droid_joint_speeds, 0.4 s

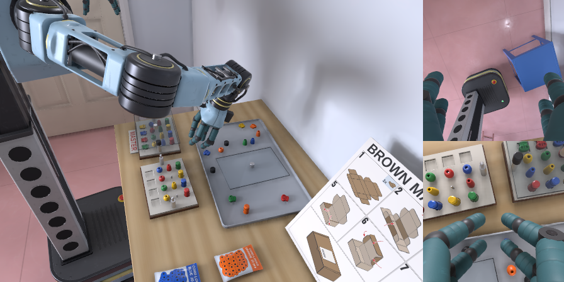R joints 76 65 -98 97 102 -85 -40, 368 -302 90, -41 16 -90, 36 93 0, 17, tips 19 -17 131, 19 17 131, -19 16 131, -19 -16 131. L joints 109 117 -97 125 -92 103 -14, 277 478 247, 0 0 -100, 92 -38 0, 112, tips 19 66 131, 19 -66 131, -19 -66 131, -19 66 131. Torso joints 729. Base. Camera 99 -921 660, 34 68 -65, 90 -44 1

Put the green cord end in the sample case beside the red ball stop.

[-0.03, -0.53, 0.16, -0.91, 0.09, 0.07, 0.27, 0.84, 0.000, 0.000, 0.000, 0.000, 0.000, 0.000, 0.000, 0.000, 0.000, 0.000, 0.000, 0.000, 0.00, 0.00, 0.00, 0.00, 0.00, 0.00, 0.00, 0.00, 0.000, 0.000, 0.000, 0.000, 0.000, 0.000, 0.000, 0.000, 0.000, 0.000, 0.000, 0.000, 0.000, 0.000, 0.000, 0.000]
